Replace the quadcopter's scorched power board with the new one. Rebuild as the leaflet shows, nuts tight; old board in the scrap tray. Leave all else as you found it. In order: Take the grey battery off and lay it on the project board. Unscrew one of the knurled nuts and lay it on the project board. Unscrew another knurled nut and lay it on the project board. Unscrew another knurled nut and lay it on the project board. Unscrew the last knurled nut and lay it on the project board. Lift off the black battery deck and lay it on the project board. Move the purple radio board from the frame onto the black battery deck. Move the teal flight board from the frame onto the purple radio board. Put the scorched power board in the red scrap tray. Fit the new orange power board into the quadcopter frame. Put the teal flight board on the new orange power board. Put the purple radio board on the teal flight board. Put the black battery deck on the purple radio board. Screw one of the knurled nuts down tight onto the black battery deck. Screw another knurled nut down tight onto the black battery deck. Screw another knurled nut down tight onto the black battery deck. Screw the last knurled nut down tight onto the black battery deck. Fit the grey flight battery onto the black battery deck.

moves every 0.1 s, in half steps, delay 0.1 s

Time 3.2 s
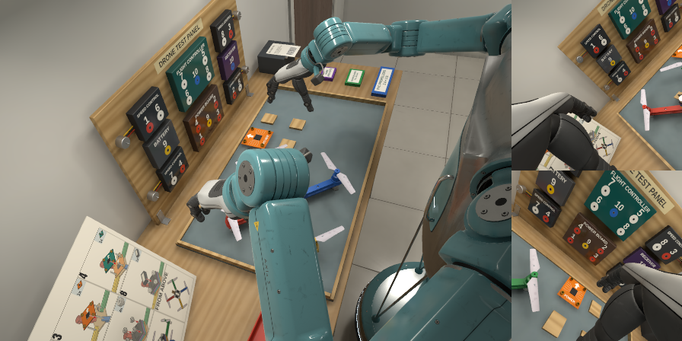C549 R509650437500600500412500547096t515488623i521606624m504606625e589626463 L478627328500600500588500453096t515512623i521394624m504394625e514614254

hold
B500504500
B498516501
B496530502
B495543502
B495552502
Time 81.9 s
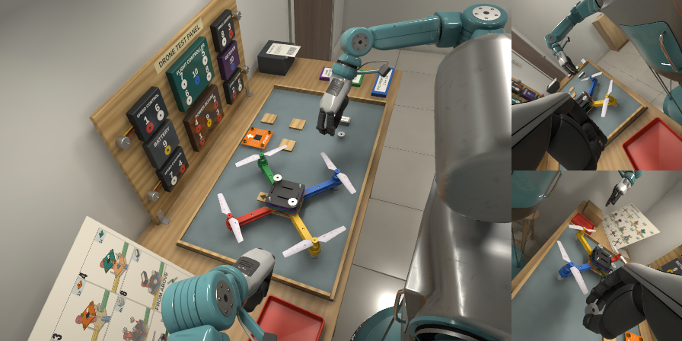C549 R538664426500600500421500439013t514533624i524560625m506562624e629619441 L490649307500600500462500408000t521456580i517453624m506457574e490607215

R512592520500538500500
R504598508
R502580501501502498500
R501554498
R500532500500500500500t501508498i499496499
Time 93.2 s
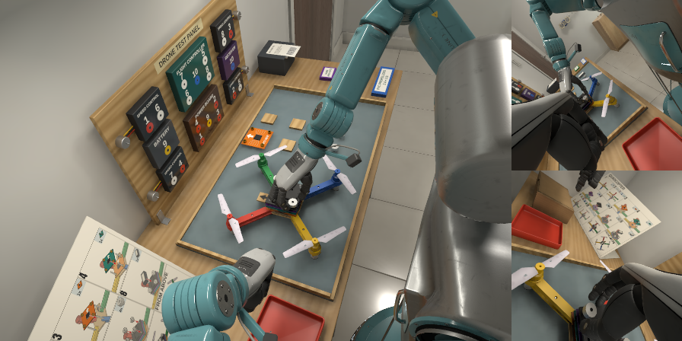C549 R506669369500600500410500457030t515525624i524569625m506569625e569580424 L490649307500600500462500408000t521456580i517453624m506457574e490607215

R500500500500528500500
R501502498500562500500e476520498
R500502497500592500500
R498498496500608500500e432496444
R498500499500616500500e423486417
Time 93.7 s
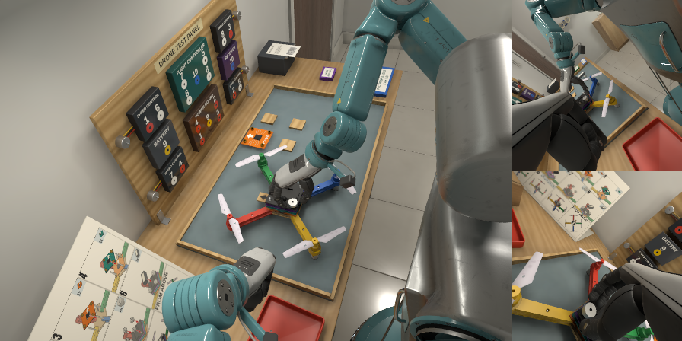C549 R506669369501600500402501521030t515525624i524569625m506569625e560583420 L490649307500600500462500408000t521456580i517453624m506457574e490607216

R497500500502620501500
R498500499502620501500t500503500i500498500m500498500e427522428
R501502498500618500500t500505500i500493500m500496500
R500506500501618498500i500496500m500496500
R500504500501618498500t500504500i500496500m500496500e457528443
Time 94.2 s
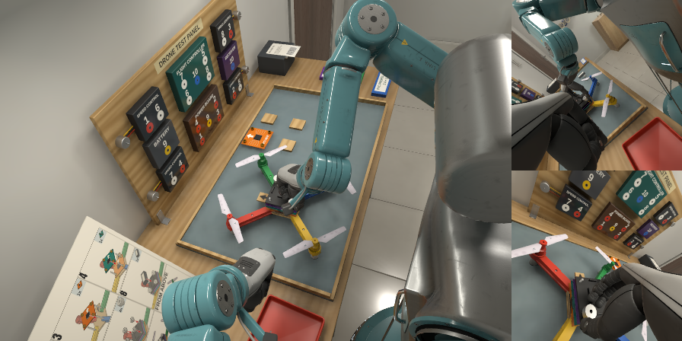C549 R506669369500600500464500593024t515528624i524565625m506567625e545586404 L490649307500600500462500408000t521456580i517453624m506457574e490607216

R500502500500608500500t500504500i500496500m500496500
R500502500502568501500t500504500m500496500
Rt500501500i499500500m500499500
Rt501504498i499500499m500499499
Rt501509497i499498499m500497498
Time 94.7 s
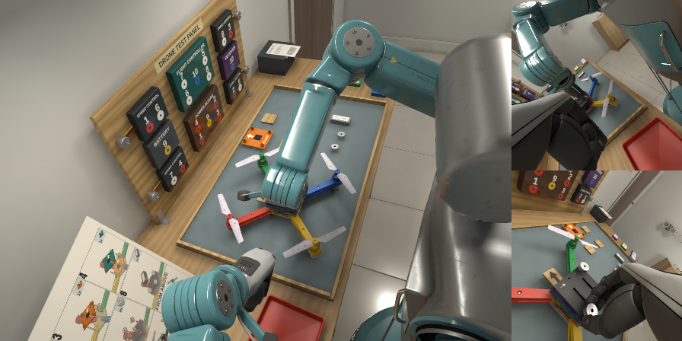C549 R506670369500600501527499596017t515531624i523562625m506563625e537592396 L490649307500600500462500408000t521456580i517453624m506457574e490607216

R499500502500492500500t501511497i499496499m500496498
R499500502500452500500i500495499
R502500501500408500500m500496499e526474532
R502498501500388500500m500495499
R500500503500384500500t500510497e545474558
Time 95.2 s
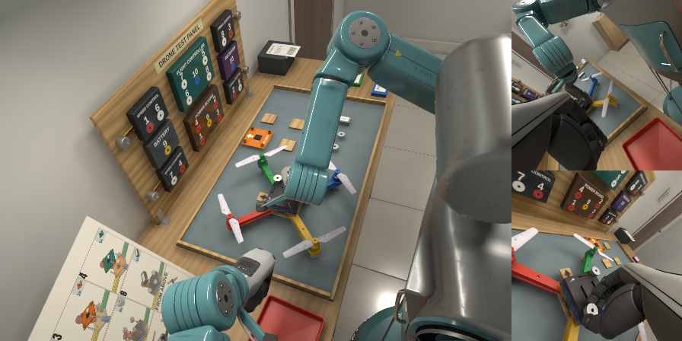C549 R506670369500600500482500598014t516532624i524561625m506562624e540589398 L490649306500600500462500408000t521456580i517453624m506457574e490607215

R500500503500382500500
R502500501500382500500e564492582
R500500503500382500500
R500500503500382500500e582510586
R500500503500388500500
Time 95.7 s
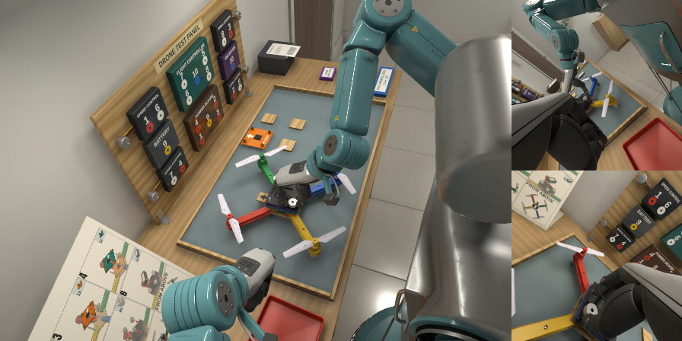C549 R506670369500600500402500519014t516532624i524560625m507561625e559587422 L490649307500600500462500408000t521456580i517453624m506457574e491607215

R502500504500396500500
R500500503500414500500e542492522
R500500503500438500500e519474495
R502500501498452499500e505460475
R500500503498458499500e501466477
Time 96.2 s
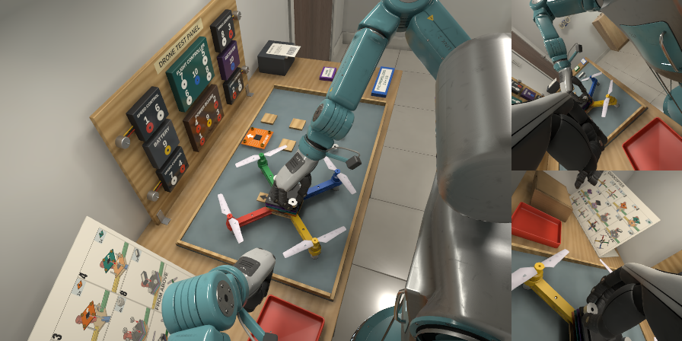C549 R507670369500600501413501450014t516533624i524561625m507562625e569582426 L490649306500600500462500408000t521456580i517453624m506457574e490607215

R497500503500460500500e501508506
R497500500502456501500e504564542
R497500500500446500500e506608562
R499500502498436499500e499620551
R499500502497432500500e488614529
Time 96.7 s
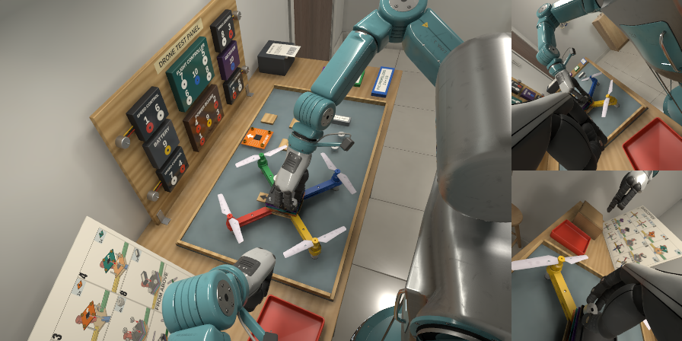C549 R506669369500600501440501420014t516533624i524561625m507562625e569593433 L490649307500600500462500408000t521456580i517453624m506457574e491606216

R497500503500418500500e469598506
R497500503502398501500
R497502500500386500500t498509498
R497500500500382500500e415524439
R498500499500382500500
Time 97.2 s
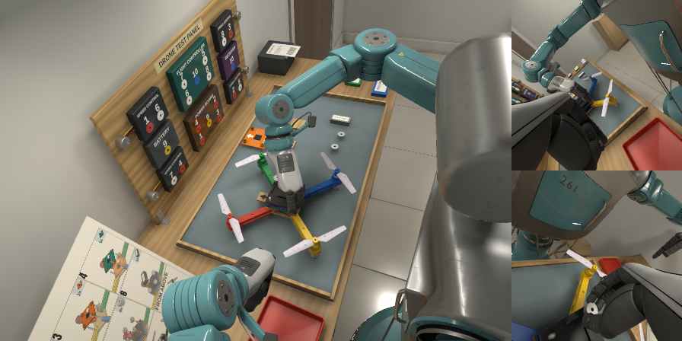C549 R506669370500600500534500406014t515533624i524561625m507562625e554617428 L490649307500600500462500408000t521456580i517453624m506457574e490607216

R498500499503384500500e425494422
R498500499503384500500e432484417
R497500497502382501500
R497502497502382501500e455474426
R500500497503384503500t500508497e467450433
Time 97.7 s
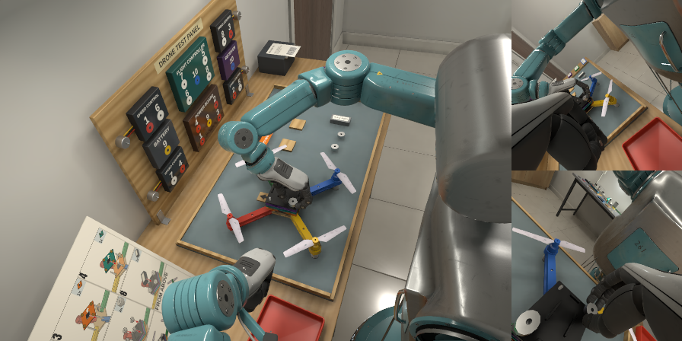C549 R506669369500600498599499486014t515533624i524561625m507562625e537615408 L490649307500600500462500408000t521456580i517453624m506457574e490607216

R500500497504412501500t500503499i499498500m500498499e483452452
R498500499503454500500t500499500i500501500m500501500
R499500502503518503500
R500500503503576503500t499498500i500501500m500501500
R499498504502608501500t500498500i500502500m500502500e527504552
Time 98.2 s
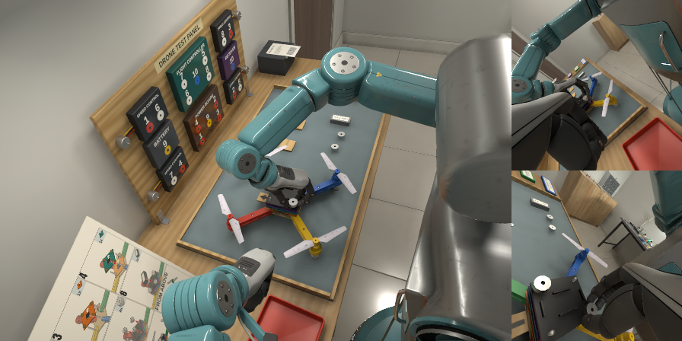C549 R506669369500600500599500510017t515531624i524562625m507564625e535609403 L490649306500600500462500408000t521456580i517453624m506457574e490607216

R497496503499616502500t500496500i500504500m500504500
R499498502499618502500t500494500i500507500m500506500e551494574
R502500501500618500500t500495500
R502500501500616500500i500503500m500502500e572486576
R502500501499616502500
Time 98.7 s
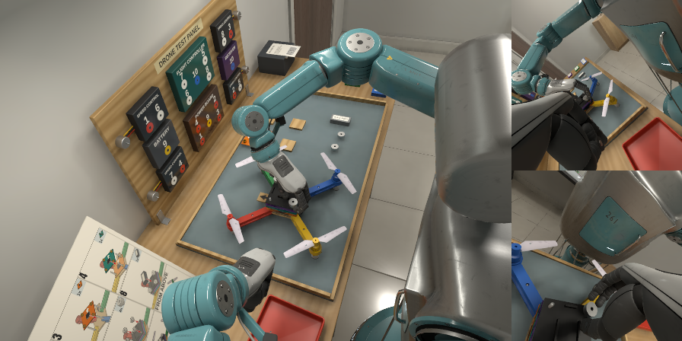C549 R506669369500600501547501412030t514525624i524570625m507570625e550609424 L490649307500600500462500408000t521456580i517453624m506457574e491607215

R502498501499618502500e585464561
R502500501499616502500
R503500500499606502500e561432520
R501500498499592502500
R501498498499582502500e517386452
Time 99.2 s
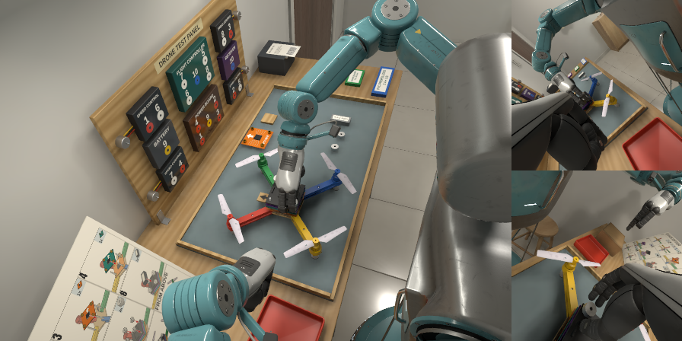C549 R506669370500600501450501413030t515525624i524569625m507570625e568593432 L490649307500600500462500408000t521456580i517453624m506457574e491607215

R503498497499560502500
R501498498499536502500
R500500500498522499500
R499500502500518500500e493462458
R500500500500518500500e496472468
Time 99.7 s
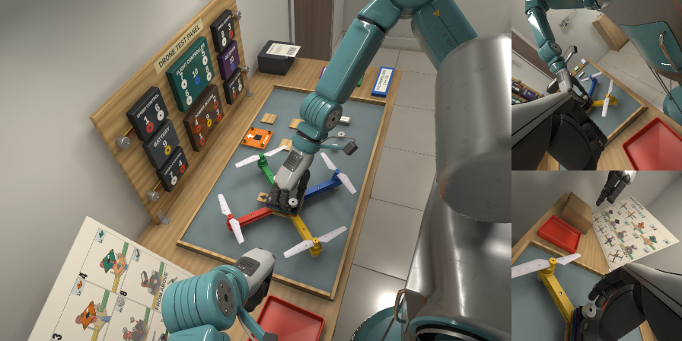C549 R506669369500600500424500435030t515525624i524569625m507570625e568575419 L490649307500600500462500408000t521456580i517453624m506457574e490607216

R503500500501518498500e498486483
R501500498500520500500e500496497
R498500499500520500500
R498500499498520499500e506534539
R499500502500520500500
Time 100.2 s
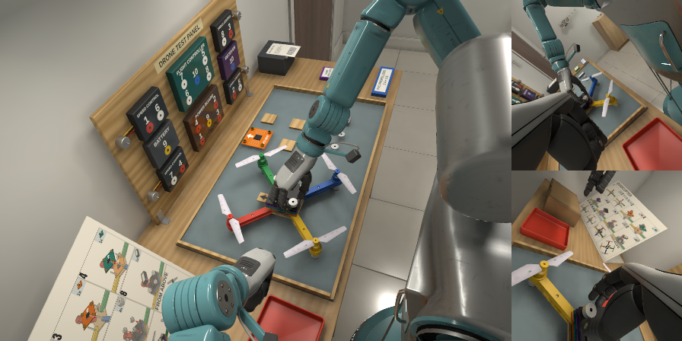C549 R506669369500600500413501451030t515525624i524569625m507570625e568574419 L490649306500600500462500408000t521456580i517453624m506457574e491607215

R500500503499518502500
R501500498499518502500
R500500497500542500500e489522509
R498500499501580498500
R498500499500606500500e444506464
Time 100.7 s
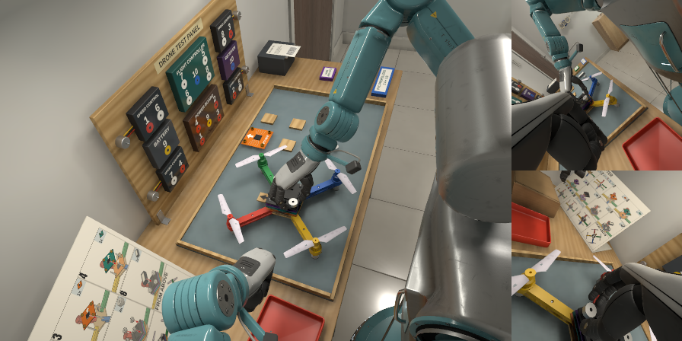C549 R506669369501600500401501487030t515525624i524569625m507570625e566581423 L490649307500600500462500408000t521456580i517453624m506457574e490607216

R498500499500614503500
R500500497502616501500
R498500499500618500500e420534433
R500502500500618500500t501505500i500496500m500495500e427550444
R502506501501618498500
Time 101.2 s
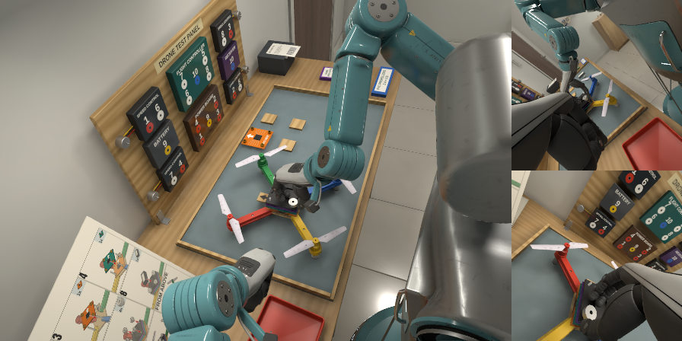C549 R506669369499600500434500575030t515525624i524569625m507569625e550584410 L490649306500600500462500408000t521456580i517453624m506457574e490606216

R500504500501618498500i500496500m500495500
R498504499500616500500t500504500i500495500m500495500e461528447
R498502499500592500500t500504500m500495500
R500500500500550500500t500499500i500496500
R502500501500492500500t500503499i499500500m500498499
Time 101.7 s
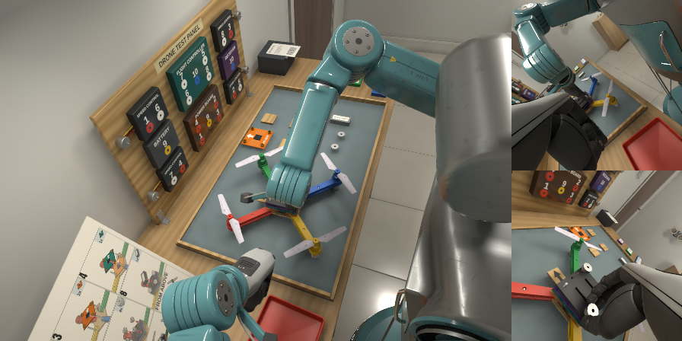C549 R506669369500600500523500597017t515531624i524562625m507563626e538593397 L490649307500600500462500408000t521456580i517453624m506457574e490606216

R500502500502430501500t501508498i499498499m499496498
R500500500500394500500t501512496i499497498m499495497e528472532
R502500501500384500500t501511497
R500500503500384500500t500511497i499496499m500494498
R500498503500384500500e560488578
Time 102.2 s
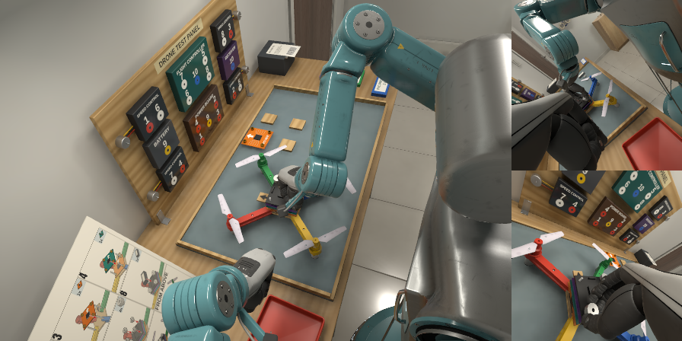C549 R506670369500600500442500581014t517532624i524561624m506561625e545588408 L490649306500600500462500408000t521456580i517453624m506457574e491607215

R500498503500384500500
R500500503500384500500m500496498e580504588
R500500503500388500500
R500500503500394500500e574508562
R500500503498404499500t497510497m500495498
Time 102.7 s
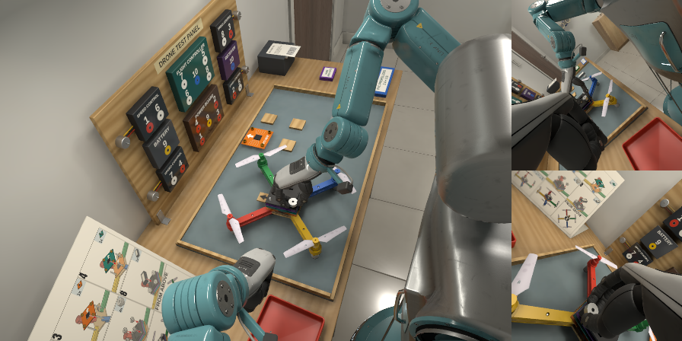C549 R507670369500600501400500500014t517533624i523561625m506561625e561589425 L490649307500600500462500408000t521456580i517453624m506457574e490607215

R499500504497426500500
R497500503497444500500e516466490
R497500503500452500500e504462480
R497500503500454500500e502502501
R495500503500452500500e505556535
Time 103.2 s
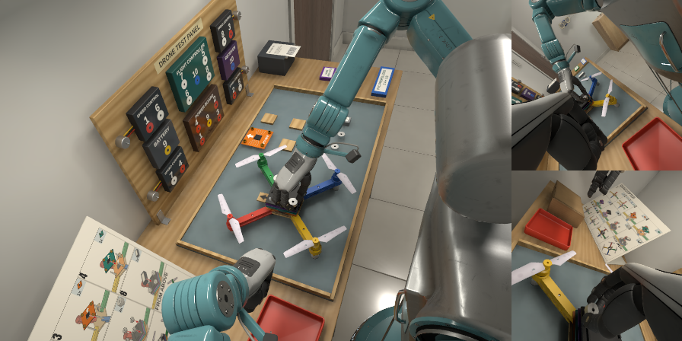C549 R507670369500600501421500438014t516533624i523562625m506561625e569585428 L490649306500600500462500408000t521456580i517453624m506457574e490607215

R496500502500446500500e502600551
R497500500498438499500e497614544
R499498502498434499500e487608525
R497500503500422500500e469596503
R497500503501402498500
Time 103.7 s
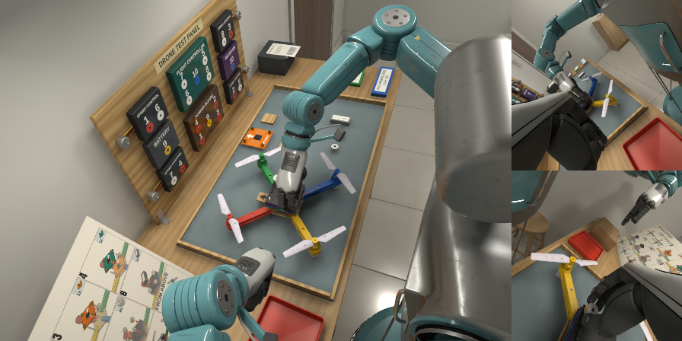C549 R506670369500600501462501408014t516533624i523562625m506561625e569606436 L490649307500600500462500408000t521456580i517453624m506457574e490607215

R497500500500388497500t497509497i500495499
R497500500498384499500e417526441
R498500499500382500500
R500500497501382498500e420498420
R497500497501382498500e429486417
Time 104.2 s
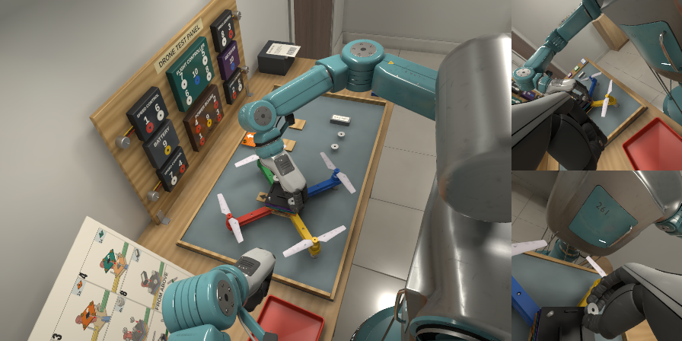C549 R506670370499600500569500427013t515532624i524560625m506561625e546618421 L490649307500600500462500408000t521456580i517453624m506457574e490607216

R498500496503382500500
R500500497503382500500e454474425
R500500497503384500500i499497499e465448429
R500498497503410500500t499505499i499498499m500498499
R500498497501450498500t500499500i500501500m500501500
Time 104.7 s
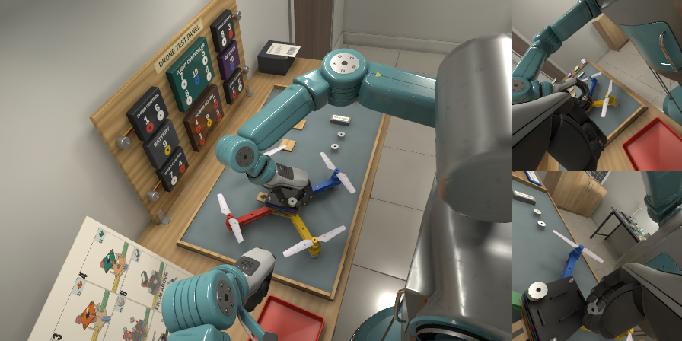C549 R506669369499600500599501514013t515532624i524561625m506561625e536612405 L490649306500600500462500408000t521456580i517453624m506457574e490606216

R500500500501480498500m500501500
Rt500498500i500502500m500502500
Rt500498500i500502500m500502500
Rt500497500i500504500m500504500
Rt500495500i500506500m500506500
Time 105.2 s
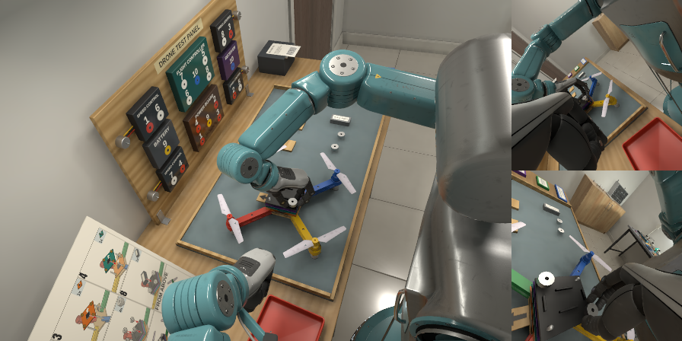C549 R506669369500600500596500529019t515530624i524563625m506564625e535610402 L490649307500600500462500408000t521456580i517453624m506457574e491607215

hold
hold
R500498500499546502500t500498500e507498516
R500498500499594502500
R500498503500612500500e530502554
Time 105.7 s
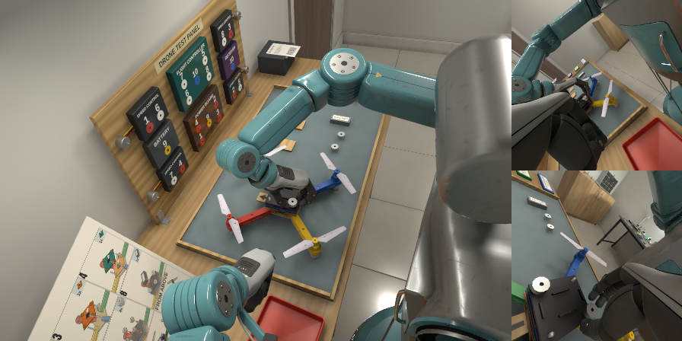C549 R506669369499600500600501506029t515525624i524569625m506569625e535610403 L490649306500600500462500408000t521456580i517453624m506457574e490607216

R500498503500614500500
R502498501500614500500e552496572
R502498501498612499500
R500498503499612502500e569488573
R502500501499612502500e579474568
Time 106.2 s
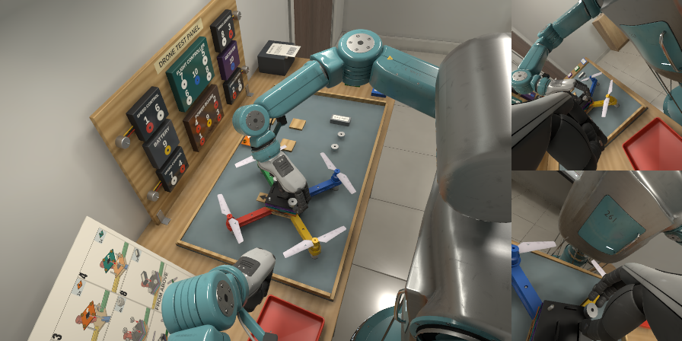C549 R506669370500600501545501411030t515525624i524569625m506569625e551609424 L490649307500600500462500408000t521456580i517453624m506457574e491607215

R503500500499614502500m501500500
R503498500499612502500e575456542
R503500500499602502500
R501500498499592502500e541422495
R501498498497574500500e522412474
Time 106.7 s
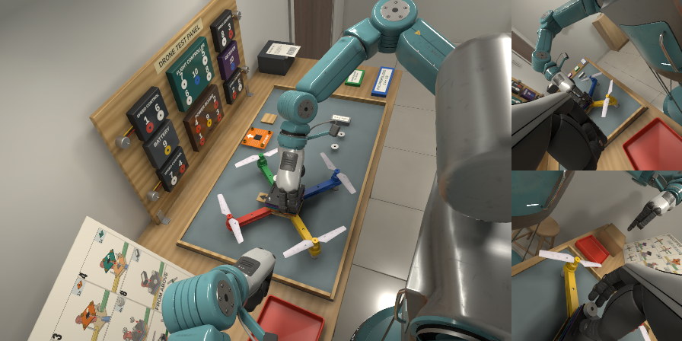C549 R506669370500600501451501413030t515525624i524569625m507569625e568595432 L490649307500600500462500408000t521456580i517453624m506457574e490607215

R501498498497546500500
R498498499499526502500
R498500499500520500500
R500500500500518500500
R501500498500518500500
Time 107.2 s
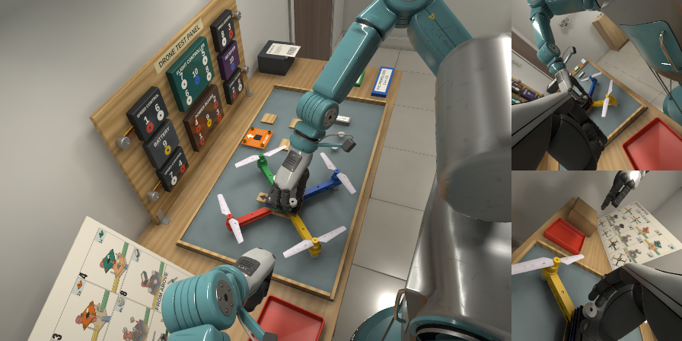C549 R506669369500600500427500431030t515524624i524569625m507569625e569580424 L490649307500600500462500408000t521456580i517453624m506457574e490606216

R500500500500518500500
R500500500501518498500e493458455
R502500501501518498500e498480477
R503502500500516500500
R501500498499518502500
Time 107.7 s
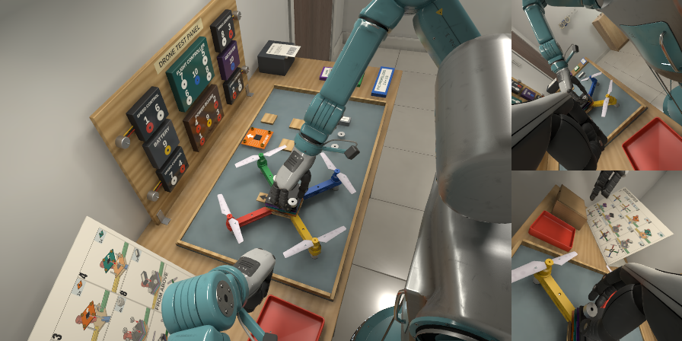C549 R507669369500600501417501444030t515524624i524569625m507569625e567572417 L490649306500600500462500408000t521456580i517453624m506457574e490607216

R498498499499520502500
R497500500500524500500
R500502500501548498500e495534525
R500500500500574500500
R498498499499594502500e459518484
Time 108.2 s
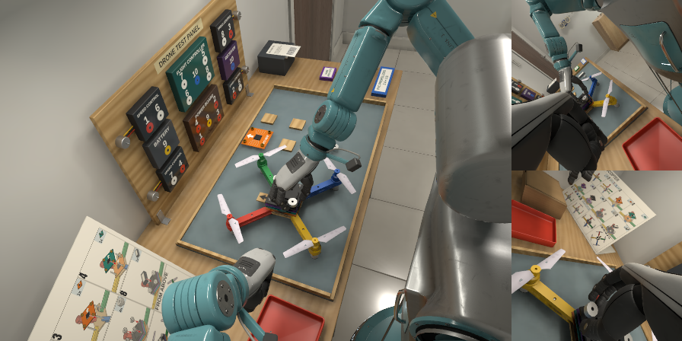C549 R507669369500600501402501479030t515524624i524569625m507569625e567582425 L490649307500600500462500408000t521456580i517453624m506457574e490607215

R498498499499606502500e437496445
R498500499500612500500
R498500499500614500500
R500502500500614500500t500504500i500496500m500495500e428520430
R500504500501614498500
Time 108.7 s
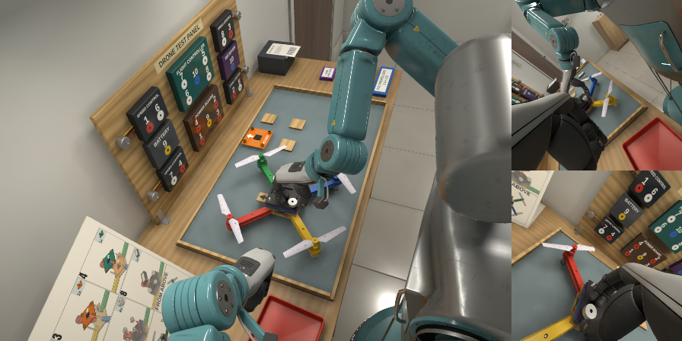C549 R506669369499600499431500572029t515525624i524568625m507568625e549583408 L490649306500600500462500408000t521456580i517453624m506457574e490607216

R500506500501614498500i500496500m500495500
R498504499503612500500t500503500i500496500m500495500
R501502498501588498500t500503500i500496500e469522459
R501502498500548500500t500503500i500496500
R500500500500492500500t500503500m499500500
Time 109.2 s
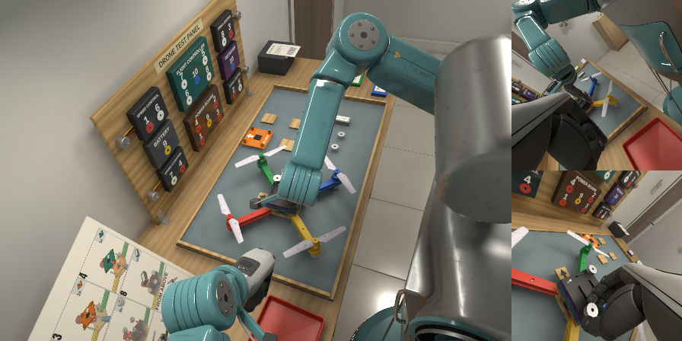C549 R506669369500600500506500600018t515530624i524563625m507562626e539589397 L490649307500600500462500408000t521456580i517453624m506457574e490607216

R500500500500434500500t501500500i499500500m499498499
R502500501500398500500t501505498i499498499m499496498e535472542
R502500501500388500500t501509497i499495498m500494497
R502500501500388500500t501511497
R500500500500388500500e561494580
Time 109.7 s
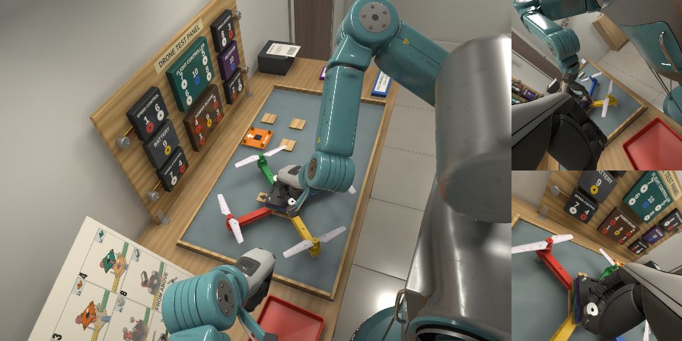C549 R506670369500600501431500572014t516532623i524561625m506560624e548585409 L490649306500600500462500408000t521456580i517453624m506457574e491607215

R502498501500388500500t500509498m500496499
R502498501500388500500e578510584
R502500501498392499500i499495499
R502500501498402499500m500495498e561500543
R502500501498412499500
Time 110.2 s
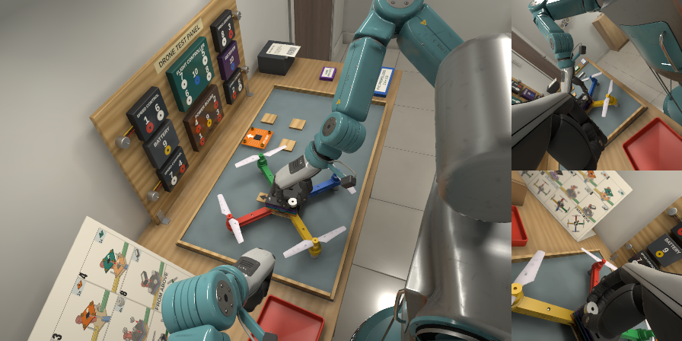C549 R506670369500600501401500489013t516533623i524562625m506561625e564587426 L490649307500600500462500408000t521456580i517453624m506457574e491607215

R500500500500432500500e518468491
R500500500500452500500e502454470
R499500502500464500500e494464469
R496500502500466500500e499504502
R496500502500466500500
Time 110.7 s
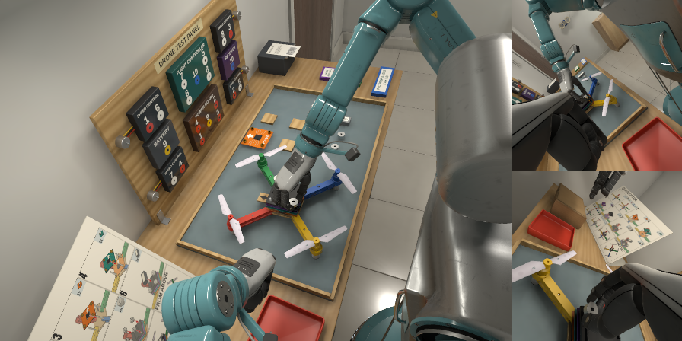C549 R506670369500600501422500438014t516532624i524561625m506560625e568580424 L490649306500600500462500408000t521456580i517453624m506457574e490607216

R499500502500464500500e508582556
R497500500500450500500t498509497e503616562
R499500502500432500500e490634546
R497500503500420500500
R497500503500408500500
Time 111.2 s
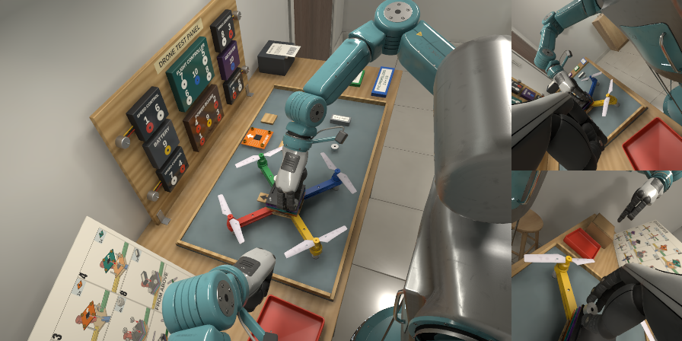C549 R506670369500600500456500410013t516532624i524561625m506560625e569602435 L490649307500600500462500408000t521456580i517453624m506457574e490607216

R499500502500394500500
R499500502500386500500e423534449
R497500500502386501500
R498500499502386501500e423508427
R498500499503386500500e428496421
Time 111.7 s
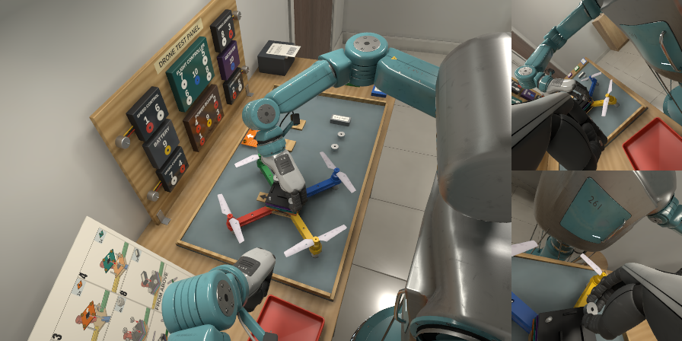C549 R506670370499600499560500420013t515532624i524561625m506560625e548616423 L490649307500600500462500408000t521456580i517453624m506457574e491606216

R498500499503386500500e436488421
R498500499503386500500
R498500499503386500500e460478430
R498500499502392501500e471468442
R498496499503428503500
